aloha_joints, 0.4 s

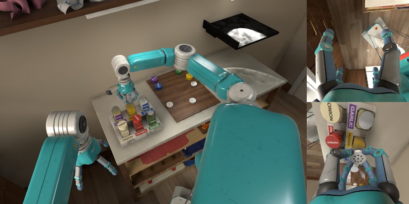R joints 82 54 -64 81 -90 96 -61, 544 -271 942, 0 -1 -100, 25 -97 1, 33, tips 0 -21 122, 22 0 123, 0 25 123, -24 0 123. L joints 111 50 -77 93 -65 96 -22, 445 126 1088, 0 0 -100, 0 -100 0, 126, tips 0 73 123, 73 0 123, 0 -73 123, -73 0 123. Torso joints 383. Base. Camera 153 285 1659, 28 -60 -75, -93 -36 -5
[1.945, 0.870, -1.338, 1.618, -1.131, 1.678, -0.383, 1.00, 0.000, 0.073, 0.123, 0.073, 0.000, 0.123, 0.000, -0.073, 0.123, -0.073, 0.000, 0.123, 1.427, 0.946, -1.123, 1.413, -1.565, 1.677, -1.069, 0.26, 0.000, -0.021, 0.122, 0.022, 0.000, 0.123, 0.000, 0.025, 0.123, -0.024, 0.000, 0.123, 0.383, 0.000, 0.000, 0.000]

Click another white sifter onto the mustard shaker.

[1.945, 0.870, -1.338, 1.619, -1.131, 1.678, -0.383, 1.00, 0.000, 0.073, 0.123, 0.073, 0.000, 0.123, 0.000, -0.073, 0.123, -0.073, 0.000, 0.123, 1.406, 0.938, -1.132, 1.410, -1.581, 1.653, -1.072, 0.15, 0.000, -0.011, 0.118, 0.007, 0.003, 0.116, -0.003, 0.005, 0.114, -0.005, 0.003, 0.114, 0.383, 0.000, 0.000, 0.000]
